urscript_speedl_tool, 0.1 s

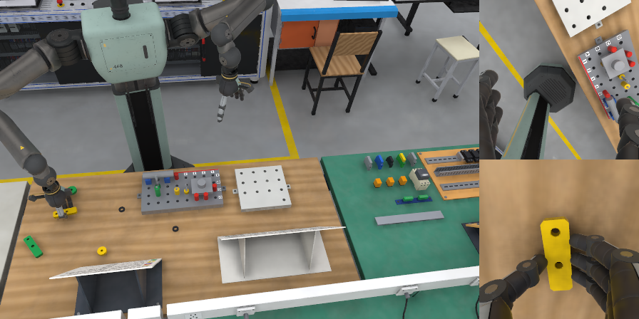R -664 1361 837, 0 100 0, -30 0 96, 24, tips 0 -22 146, 23 19 147, 0 20 147, -23 20 147. L -2 1026 1129, 0 100 0, -43 0 -90, 126, tips 0 76 145, 23 -74 147, 0 -74 147, -23 -74 147. Base. Camera 1379, 3 77 64, 100 -4 0

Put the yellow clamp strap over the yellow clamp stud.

speedl(in_tool([0.000, 0.000, 0.000, 0.00, 0.00, 0.00]), a=5) # right
rq_move(240) # right
set_thumb([0.000, 0.036, -0.024]) # right
set_index([0.000, -0.021, -0.011]) # right
set_middle([0.000, -0.021, -0.011]) # right
set_ring([0.000, -0.022, -0.009]) # right
speedl(in_tool([0.000, 0.000, 0.000, 0.00, 0.00, 0.00]), a=5) # left
rq_move(0) # left
set_thumb([0.000, 0.000, 0.000]) # left
set_index([0.000, 0.000, 0.000]) # left
set_middle([0.000, 0.000, 0.000]) # left
set_ring([0.000, 0.000, 0.000]) # left
set_base([0.000, 0.000, 0.00])
